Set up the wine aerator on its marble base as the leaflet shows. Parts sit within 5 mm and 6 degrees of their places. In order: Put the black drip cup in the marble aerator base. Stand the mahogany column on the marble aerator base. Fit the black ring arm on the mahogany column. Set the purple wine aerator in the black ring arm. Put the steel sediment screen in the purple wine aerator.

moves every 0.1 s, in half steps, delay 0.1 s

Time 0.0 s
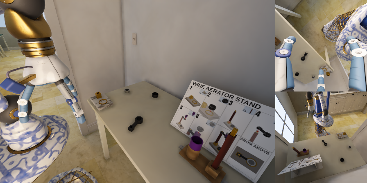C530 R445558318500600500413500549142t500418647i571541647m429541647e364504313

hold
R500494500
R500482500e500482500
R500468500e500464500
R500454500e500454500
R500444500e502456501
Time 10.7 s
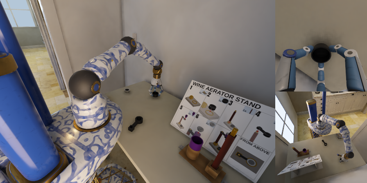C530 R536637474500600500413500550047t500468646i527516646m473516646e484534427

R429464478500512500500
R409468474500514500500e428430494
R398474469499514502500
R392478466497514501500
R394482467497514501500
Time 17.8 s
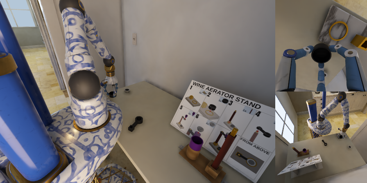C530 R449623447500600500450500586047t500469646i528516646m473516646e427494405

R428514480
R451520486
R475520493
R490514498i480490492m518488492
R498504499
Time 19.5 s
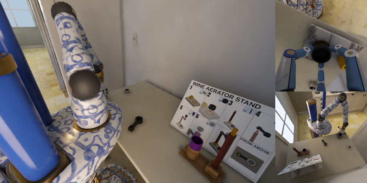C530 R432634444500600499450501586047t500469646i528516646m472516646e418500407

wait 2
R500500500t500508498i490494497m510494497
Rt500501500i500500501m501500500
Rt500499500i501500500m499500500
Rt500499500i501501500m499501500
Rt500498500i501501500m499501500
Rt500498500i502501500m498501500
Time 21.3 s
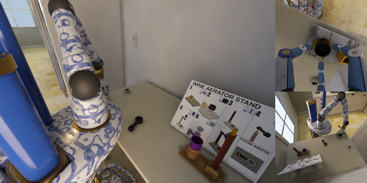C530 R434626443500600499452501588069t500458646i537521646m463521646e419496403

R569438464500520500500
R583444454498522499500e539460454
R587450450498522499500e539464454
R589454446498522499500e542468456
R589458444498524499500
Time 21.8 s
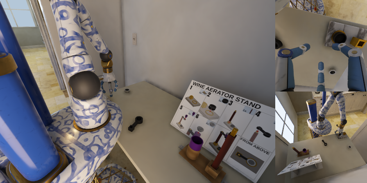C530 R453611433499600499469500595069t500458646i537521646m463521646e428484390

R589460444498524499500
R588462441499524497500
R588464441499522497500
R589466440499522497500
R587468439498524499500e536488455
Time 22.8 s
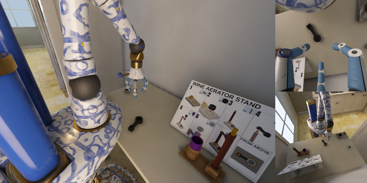C530 R499592401499600501510500599069t500458646i537521646m463521646e453474363

R588470433499524497500
R586470432499524497500
R585470429498524499500
R583472428498522499500
R584474426498522499500
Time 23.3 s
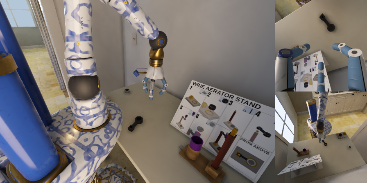C530 R521584383499600500531500595069t500458646i537521646m463521646e455475367

R583474428499524497500
R582474426499524497500
R580474422499522497500
R578476421498522499500e573528529
R578476421498524499500e578532522
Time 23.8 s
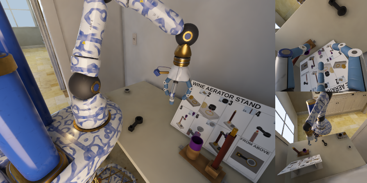C530 R542577363499600500549500587069t500458646i537521646m463521646e468480379

R579478419499524497500e582534509
R575478418499524497500e579536495
R573478417499524497500e580538484
R573480417499522497500e581542473
R572482414499522497500e581544462
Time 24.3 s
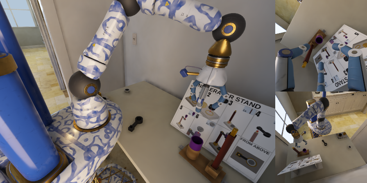C530 R562571342499600500567501574069t500458646i537521646m463521646e490489380

R569486417501522498500e575544455
R558492425501520498500e565542453
R545500439499516497500
R530506459499512497500
R517510477
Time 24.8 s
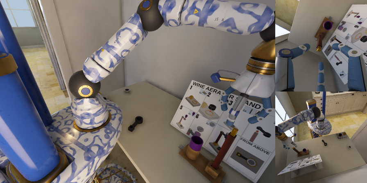C530 R577569323499600500578500562069t500458646i537521646m463521646e509501369

R509506491
hold
hold
hold
R500500500500502500500
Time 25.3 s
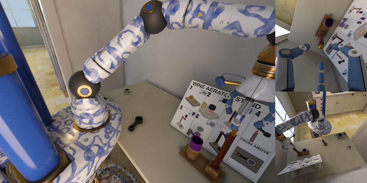C530 R579571321500600500579500561069t500458646i537521646m463521646e511503366

hold
hold
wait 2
R498512499t500504500i496498500m504498500
R499528497499498502500t500509500i492495500m508495500
R499546497t500502500i497498500m503498500
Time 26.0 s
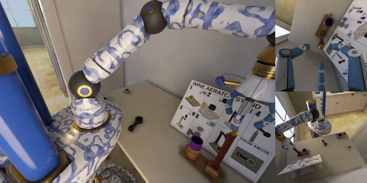C530 R579572321500600500580500560067t500458646i536521646m464521646e511503366

R501558498t500507499i490495498m510495498
R498564499t500503500i497499500m503499500
R497566501t500504501i497499501m503499501e515520511
R499558502t500501500i498499500m502499500e513520510
R500550500t500508498i489493497m511493497e512518508
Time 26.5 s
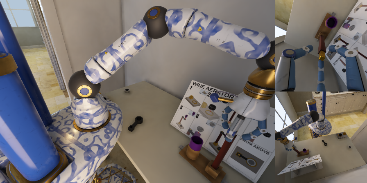C530 R578586321499600500579501561050t500467646i528517646m472516646e515507368

R500538500t500502500i498499500m502499500
R500526500t500499501i503501501m497501501
R500512500
Ri503502501
hold
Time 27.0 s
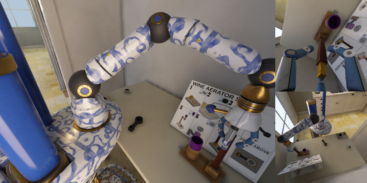C530 R579596321499600500579501561045t500468647i527515646m474515646e517510368

hold
R500500500t500508500i495497501m505498501
Rt500506502i496498501
Rt500506501i496498501
Rt500508500i495497501m504497501
Rt500510499i495497501m505497501
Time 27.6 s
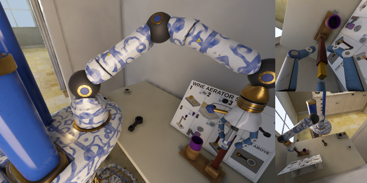C530 R579596321499600500579501561038t500474648i524514648m477514647e517510368

Rt500508499i494496500m505497500
Ri493496498m507496499
Ri494496498m506496498
hold
Ri494497498m507497498
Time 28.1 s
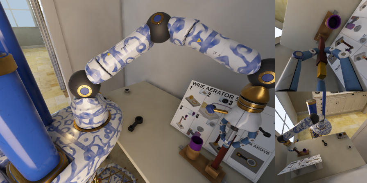C530 R579596321499600500579501561020t500484647i517509648m483509648e517510368

Rt500501499i491497497m508497497
Rt500502499m509498497
R500496500t500503499i489498496m510498497
R500482500i488498496m511499497
R500464500t500504499i488499495m512499496
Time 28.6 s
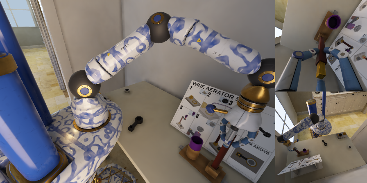C530 R579595321499600500579501561018t500484647i515508648m484508648e517510368

R500448500
R500436500
R497426501
R491422505
R475418515e466466511
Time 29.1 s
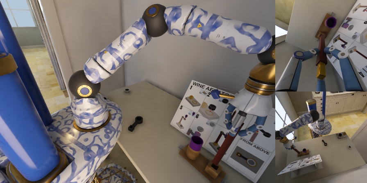C530 R578579321500600500579501561018t500485647i515509648m484509648e513505367

R455420526500500500500e452456524
R435430541
R422444550
R413458559
R409468564e397444528
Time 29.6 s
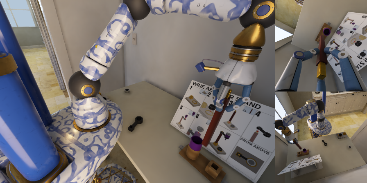C530 R564562330501600499579500561018t500486647i515509648m484509648e498492373

R411480569e394452520
R411488574e389456507
R415494575e388462490
R416500578e398476502
R417504581e410494534
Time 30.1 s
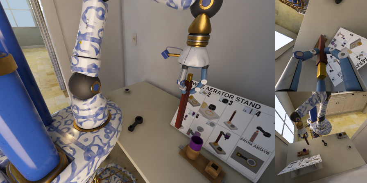C530 R541557348501600499579499561018t500486647i515509648m484509648e468479376

R418506583e416510563
R421506585e420524573
R426508585
R429512588
R430516591
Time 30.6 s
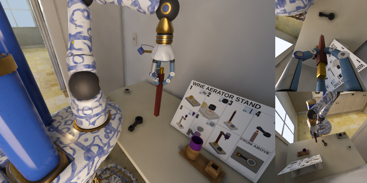C530 R521559370501600499579500561018t500486647i515509648m484509648e445482391

R434520591
R436522592
R441526592
R443532595
R449540593
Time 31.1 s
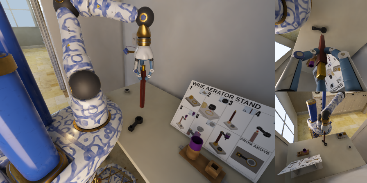C530 R504565394500600499579500561018t500486647i515509648m484509648e425493402

R455546589
R465552576e468536521
R476554557e481530522
R486546535
R493534515
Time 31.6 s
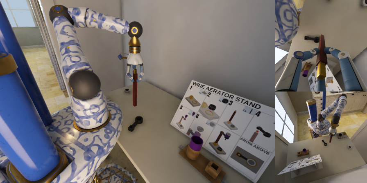C530 R494578413500600499579501561018t500486647i515509648m484509648e414502408

R498520504
hold
hold
R500498500
hold
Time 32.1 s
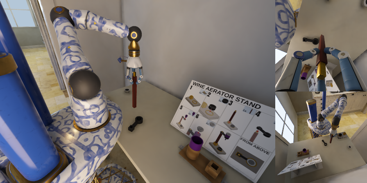C530 R494582414500600500579500561018t500486647i515509648m484509648e414503409

B498504500
B495511500
B492519500
B490526500
B487531500
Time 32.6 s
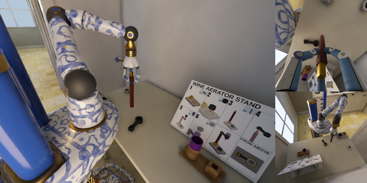C530 R488581415500600500579500561018t500486647i515509648m484509648e410503409

B485535500
B485537500
B485537500
B485536500
B486533500
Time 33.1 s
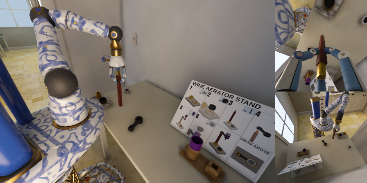C530 R468582418500600500579500561018t500486647i515509648m484509648e391503412

B489527500
B491521500
B494514500
hold
hold
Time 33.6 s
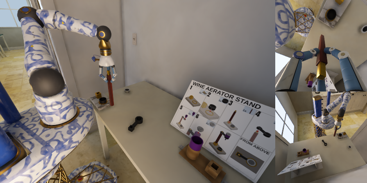C530 R455581419500600500579500561018t500486647i515509648m484509648e376503413

hold
hold
hold
R496486505
R489472515
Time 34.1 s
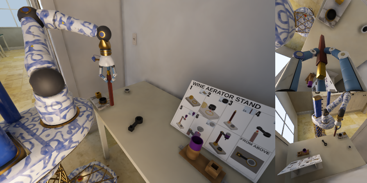C530 R456581419500600500579500561018t500486647i515509648m484509648e376503413

R472464533
R455464550
R441470567e451524486
R431474578e452528489
R427482583e457528489
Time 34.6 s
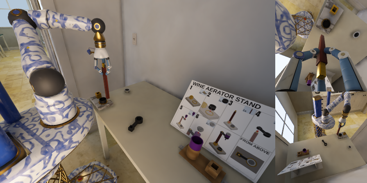C530 R445573431500600499579500561018t500486647i515509648m484509648e368506410

R427486583e465524490
R427492583502500501500e469526495
R429498584e475524497
R437508575e482524501
R448516560e487522505
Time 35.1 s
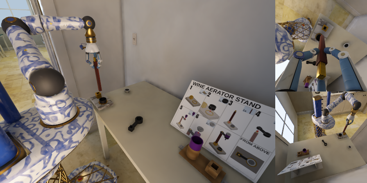C530 R425571453501600499579500561018t500486647i515509648m484509648e358514408

R466520540
R482520520
R494514508
R499506502
hold
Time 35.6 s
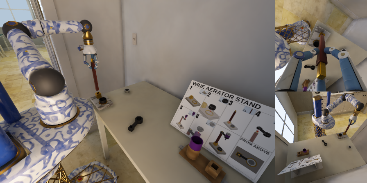C530 R419575460500600500579500561018t500486647i515509648m484509648e356518409

hold
hold
hold
hold
R499510502498502499500
R498522504496502498500
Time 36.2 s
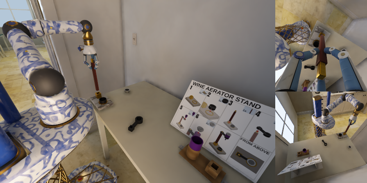C530 R419575460500600500579500561018t500486647i515509648m484509648e356518409

R498532504
R500534500498500499500
R501534498
R502534501e496520509
R500534500e494522508
